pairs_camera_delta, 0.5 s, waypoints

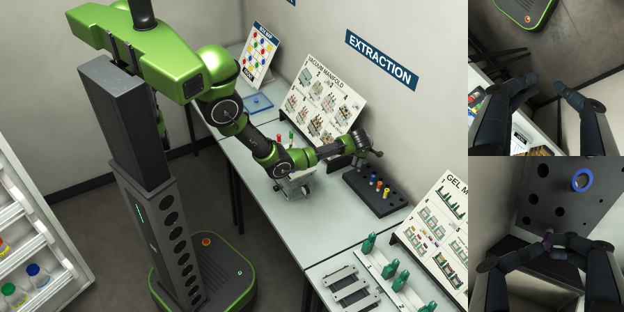R 542 32 1713, 14 62 77, -57 69 -45, 6, tips 0 -12 128, 12 11 130, -12 12 130. L -407 -200 1938, 20 72 67, -94 -5 34, 22, tips 0 20 146, 12 -19 146, -12 -18 146. Base. Camera 2148, -7 -70 -71

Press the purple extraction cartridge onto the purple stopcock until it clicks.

R: position x=-22 y=-32 z=-40 rotation rx=-0.2 ry=-2.0 rz=-1.9 grip=-6 thumb thumb_x=+0 thumb_y=+3 thumb_z=-1 index index_x=+0 index_y=-3 index_z=-1 middle middle_x=+0 middle_y=-2 middle_z=-1 | L: position x=+0 y=+0 z=+0 grip=+1 thumb thumb_x=+0 thumb_y=+0 thumb_z=+0 index index_x=+0 index_y=+0 index_z=+0 middle middle_x=+0 middle_y=+0 middle_z=+0
